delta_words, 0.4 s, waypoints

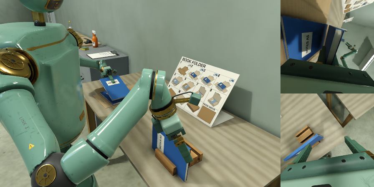R 117 374 445, 43 90 4, 10 0 -99, 110. L -192 505 1233, 51 37 -78, 21 -93 -30, 12. Base. Camera 592, 0 43 90, 100 1 0

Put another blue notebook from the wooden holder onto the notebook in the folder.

R near 1 tipaway 0 L down 7 near 5 tipaway 0 close 12 B500500500
